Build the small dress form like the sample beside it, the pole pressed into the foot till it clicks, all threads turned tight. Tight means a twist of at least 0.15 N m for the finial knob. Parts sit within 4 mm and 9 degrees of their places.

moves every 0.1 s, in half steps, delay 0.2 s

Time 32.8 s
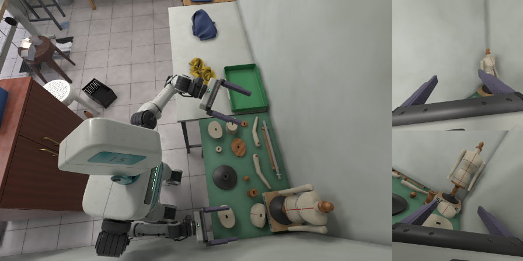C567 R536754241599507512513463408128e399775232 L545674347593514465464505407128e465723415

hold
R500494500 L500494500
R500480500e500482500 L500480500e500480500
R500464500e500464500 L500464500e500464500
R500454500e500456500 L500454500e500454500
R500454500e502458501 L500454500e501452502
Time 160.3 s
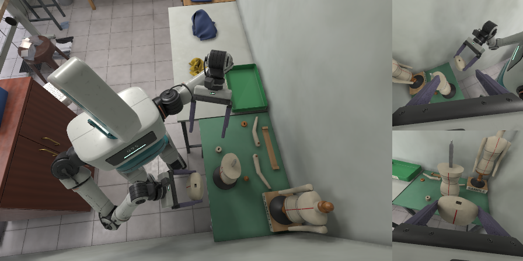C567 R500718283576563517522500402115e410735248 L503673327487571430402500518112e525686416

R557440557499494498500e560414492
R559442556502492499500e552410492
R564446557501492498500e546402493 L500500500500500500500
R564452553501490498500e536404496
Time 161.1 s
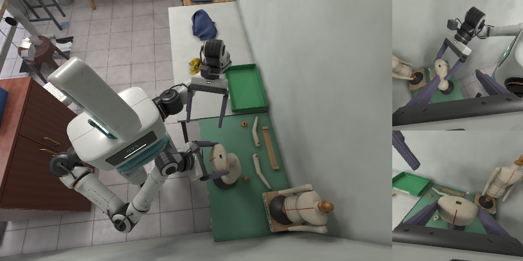C567 R522698303574563523530500405115e429702247 L503673329487571431402500518112e525686416

R502494499
R512464497e504450493
R524434496e508412492 Le502502499
R541438491498498501500e511414501
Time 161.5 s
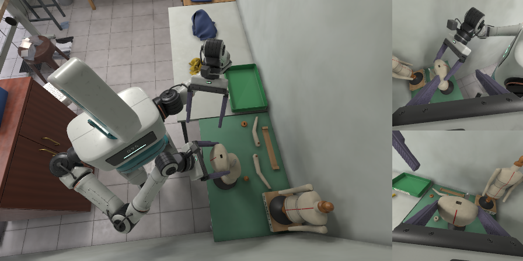C567 R523695303574563524530500405115e429699246 L503672329487571431402500518112e525686416

R554462487e512438513
R554488485e510458512
R542506488e507480509
R523518494
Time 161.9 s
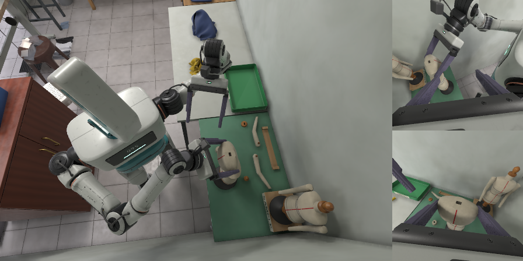C567 R532686301573564524531500405115e432684248 L503672329487571431402500518112e525686416

R508526498
R501528498
R499526498
R498516501
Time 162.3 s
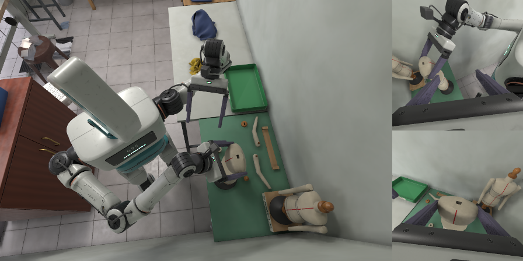C567 R536691300574563524531499405115e432686248 L503672329487571431402500518112e525686416

hold
hold
hold
R500528500
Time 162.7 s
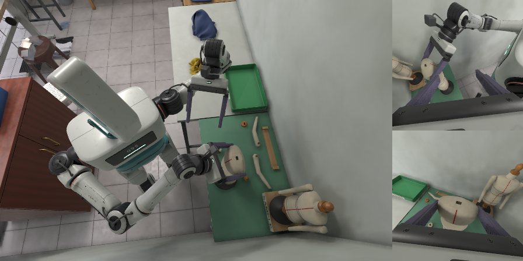C567 R536694300574563524531500405115e431687247 L503672329487571431402500518112e525686416

R500560500
R500574500
R499568498
R499552498
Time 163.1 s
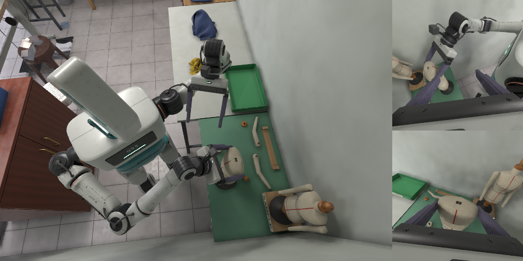C567 R536706300574563524531499405115e430693246 L503672329487571431402500518112e525686416

R500534500
R500516500
hold
R499502498
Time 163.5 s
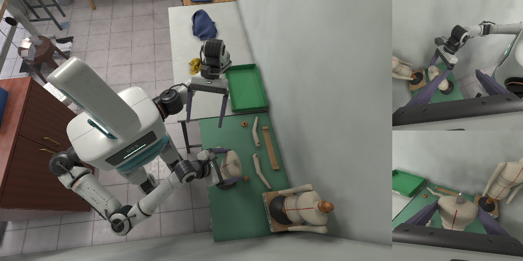C567 R536712300574563524531500405115e428698245 L503672329487571431402500518112e525686416

hold
R500502500500500500513
hold
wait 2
R498496499 L502508501500500500460
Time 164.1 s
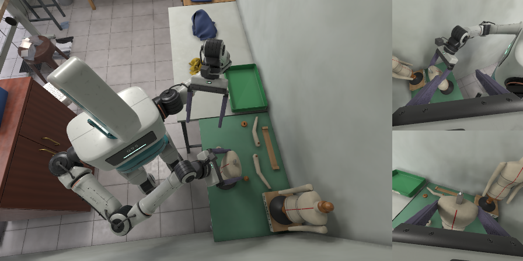C567 R536712299574563524531500405127e428698245 L503672329487571431402500518112e525686416

R479480493 L512542507502504499460e463528537
R456468485 L523580514502508499460e430546561
R442484479506500498500 L526596520502508499470
R439512475512498497500 L529600521502508499500
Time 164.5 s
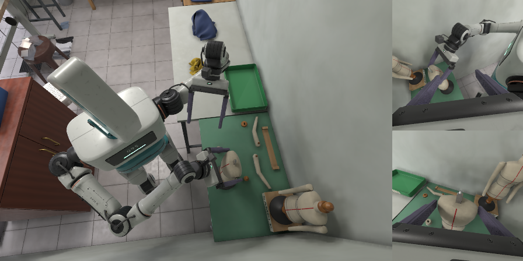C567 R532709298574563524531500405128e426697242 L505682331485572432402500521078e517692424

R441548473515496496500 L530600519503508497500
R445572474517496495500 L530600519503510497500
R444584476516498498500 L528598519503510497500e447530519
R442584477512498499500 L528598519505508496500e458526512
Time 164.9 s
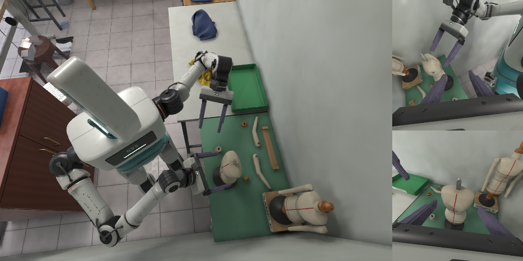C567 R519717292576557531533509406128e411710233 L512703335481572434404500528070e500701433

R441582473509500502500 L530598519505508496500e463520510
R440580469505502503500 L531600521504508499500e467510509
R436578464501504504500 L531600521504508499500e475510507
R432572457498504507500 L531598521505508496500e488508501
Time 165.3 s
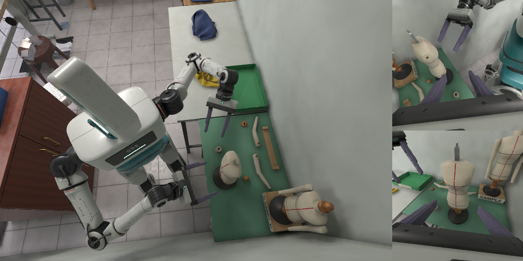C567 R507733287576555535532515407128e392724230 L517722338477574437406500534070e491705436

R432564448494504508500 L530598519505508496500e492506502
R432560440492506508500 L528600519506508498500e500504500
R432554434490506509500 L528598519504508499500e506504498
R433546429488508510500 L530598519503508497500e513506494
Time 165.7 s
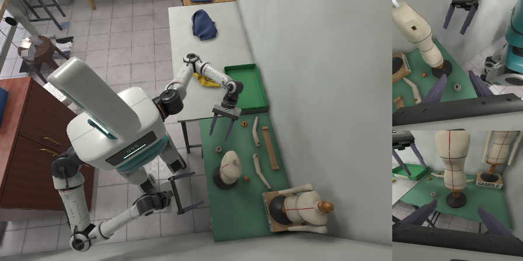C567 R493748276575559531529514405128e372727228 L523744343474575440408500540070e489707436

R433540423486508510500 L531598521503508497500e520508490
R436536418486508510500 L528592519503508497500e524508489
R437532416486508510500 L518556512503504497500
R441528421488506508500 L507518504
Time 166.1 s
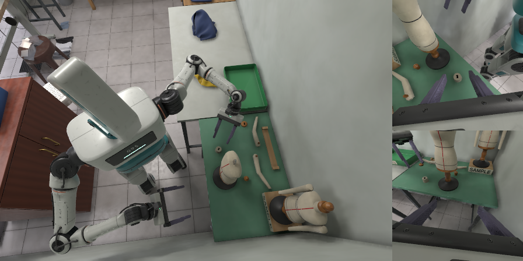C567 R476759258572567519521505402128e355723227 L530769348470577444412500547070e494709434

R461516451491504505500
hold
L500500500
hold
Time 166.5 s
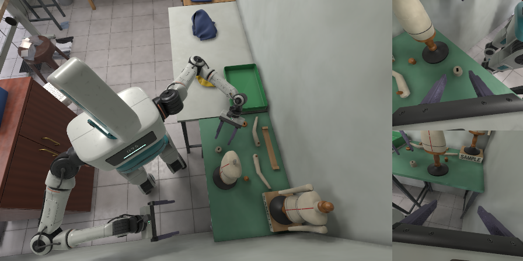C567 R468762247570570513518500402128e346719227 L531771348470578444412500547070e494709433

R500500500 L497502497
L491520484
L485542469
L481550462e518510489
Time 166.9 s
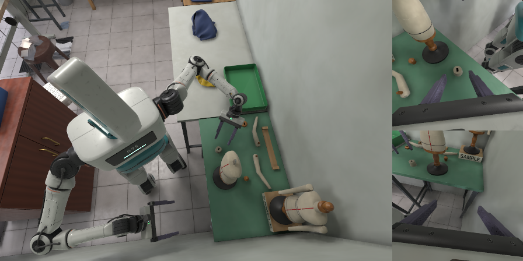C567 R468762247570571512518500402128e347719227 L531772347470578445412500547070e495709433

L479548462500500500500e519514486
L483540469e518508489
L488530478500500500500e514506490
L493516490e507504494
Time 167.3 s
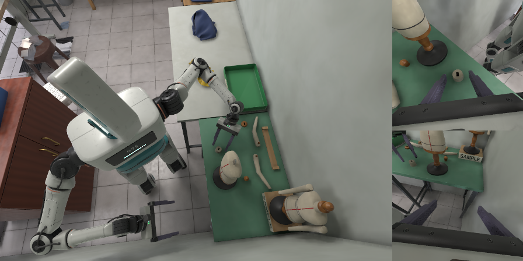C567 R468762247570571512518500402128e347719227 L526783339470578445412500548070e499711431

Le501504498
hold
L500500500500500500460
L500500500500500500460
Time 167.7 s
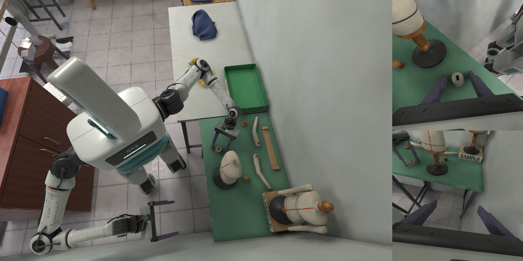C567 R468762247570571513518500402128e347719227 L525785337470578445412500548070e500712430

L500500500500500500460
hold
L500500500500500500460
L500500500500500500490
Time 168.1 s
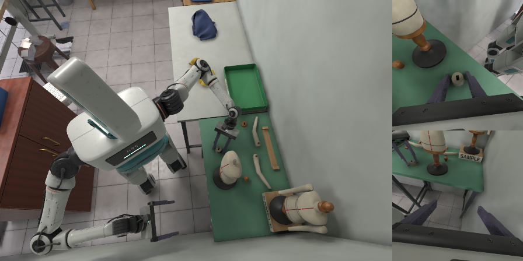C567 R468762247570571512518500402128e347719227 L525785337470578445412500548038e500711430

L500500500500500500490
L500500500500500500490
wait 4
L500468500
L502434499
L504418499500494500500e486488510
L509412495501486502500e482496509
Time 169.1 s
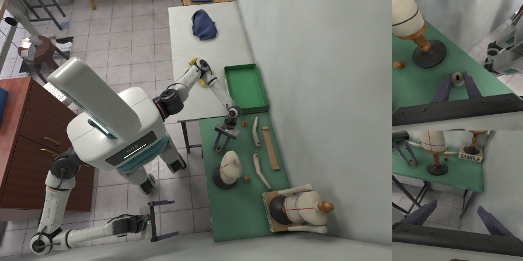C567 R468762247570571512518500402128e347719227 L526780337470578445412500547037e499709431

L513404494501478502500e478496510
L517400493500474500500e480494510
L517400493498472501500e484494509
L515400496498472501500e491494505
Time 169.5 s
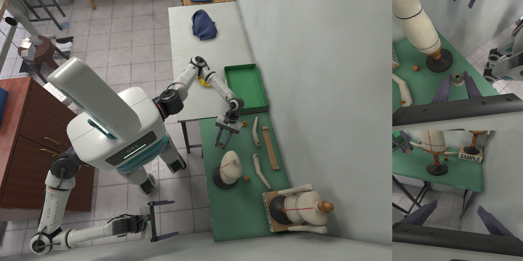C567 R468762247570571512518500402128e347719227 L528758336479578441406500534037e495708433

L513398496498472501500e498494501
L513398494498474501500e510492497
L512398492501476502500e526488495
L510398491501476502500e535484490
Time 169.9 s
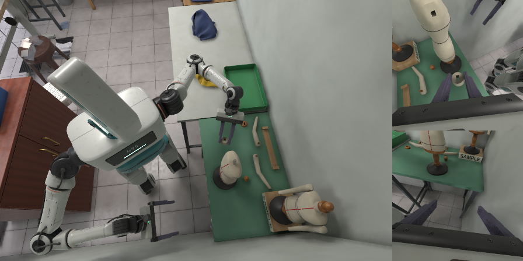C567 R468762247570571512518500402128e347719227 L531738336490578438401500516037e494706434

L508398485498478501500e542480486
L506400478498480501500e556472478
L503404466498482501500e571464466
L502408454498484501500
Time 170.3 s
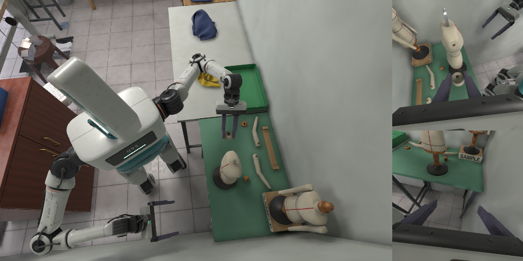C567 R468762247570571512518500402128e347719227 L533714333502578438400500496037e504702431

L500418440498486501500
L498430426500490500500
L497446414500494500500
L495460414498496501500
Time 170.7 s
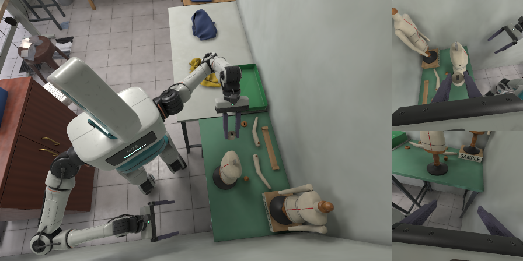C567 R468762247570571512518499402128e347719227 L533697323508578438401500487037e522691419

L495478445
L499492482
hold
hold
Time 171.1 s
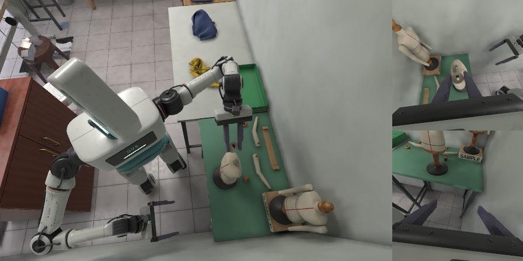C567 R468762247570571512518500402128e347719227 L533690308509578438401499484037e531684408

hold
hold
L505486472
L507474444499500498500
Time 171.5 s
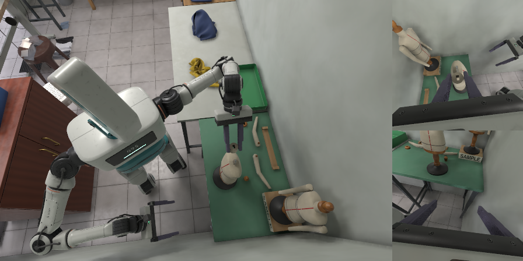C567 R468762247570571512518500402128e347719227 L533690308509578438401499484037e531685409

L508488440
L508508454499500498500
L504518478
L500524494
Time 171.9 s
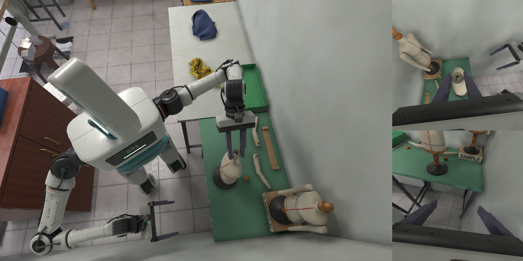C567 R468763247570571512518500402128e347719227 L534688298510578438401500484037e537681398

L500528500
L500526500
L500514500
hold
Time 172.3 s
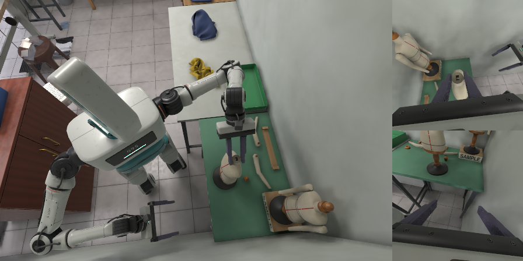C567 R468762247570571512518500402128e347719227 L535693296510578438401500484037e536682401

hold
hold
L500520500
L500538500
L500534500
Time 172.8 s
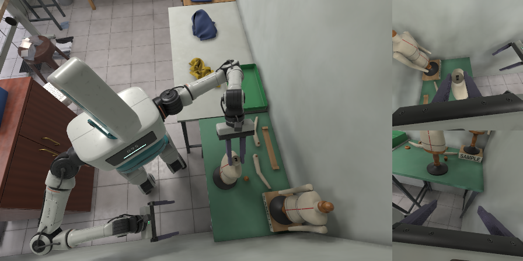C567 R468762247570571512518500402128e347719227 L535694296510578438401500484037e535683402

L500522500
L500510500
hold
hold
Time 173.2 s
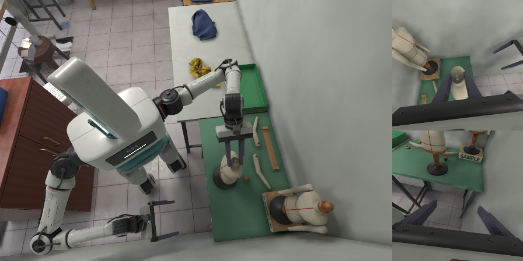C567 R468762247570571512518500402128e347719227 L535701296510577438401500484037e534684404

L500504500502500499533
hold
hold
hold
hold
